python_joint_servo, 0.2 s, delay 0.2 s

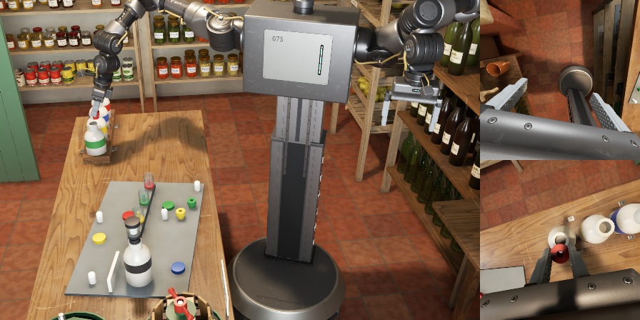R joints 69 123 -108 103 -40 -12 141, 96 -771 213, 10 -32 -94, -95 -30 0, 29. L joints -30 137 47 119 -73 37 156, 429 343 504, 0 0 -100, 0 -100 0, 110. Torso joints 882. Base. Camera 1708 202 1187, -81 -20 -55, -24 97 1
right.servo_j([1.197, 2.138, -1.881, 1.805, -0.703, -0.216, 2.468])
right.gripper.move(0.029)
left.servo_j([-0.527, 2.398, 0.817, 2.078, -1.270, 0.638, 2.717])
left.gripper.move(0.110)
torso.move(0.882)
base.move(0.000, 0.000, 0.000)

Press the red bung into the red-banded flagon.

right.servo_j([1.222, 2.200, -1.978, 1.559, -0.638, -0.047, 2.392])
right.gripper.move(0.017)
left.servo_j([-0.529, 2.397, 0.817, 2.079, -1.269, 0.636, 2.719])
torso.move(0.883)
